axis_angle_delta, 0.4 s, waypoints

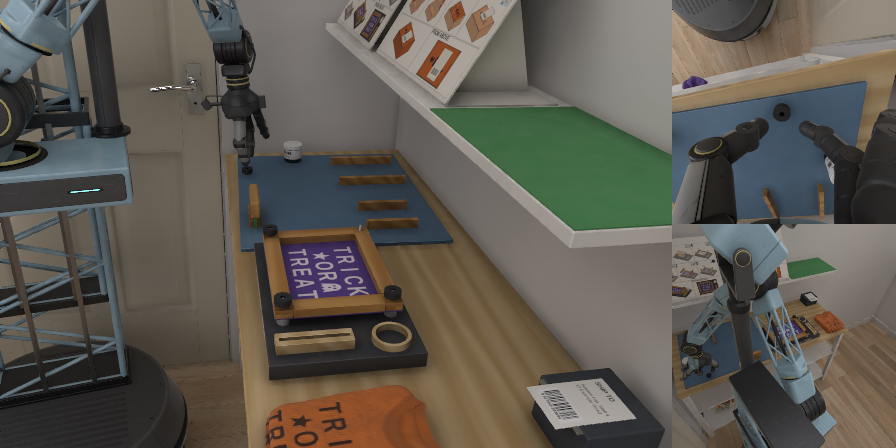R -166 541 68, 5 9 -99, -91 41 -1, 41, tips 0 -33 176, 30 122 159, 0 31 178, -30 123 158. Base. Camera 1329 225 621, -83 32 -45, 34 94 4

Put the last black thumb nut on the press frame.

position: 0.2 -0.1 -3.5; rotation: 0.19 0.63 -0.75 0.3; gripper: 4.1; thumb: 0.0 0.0 0.0; index: 0.0 0.3 -0.3; middle: 0.0 0.0 0.0; ring: 0.0 0.2 -0.2
base: 0.0 0.0 0.0
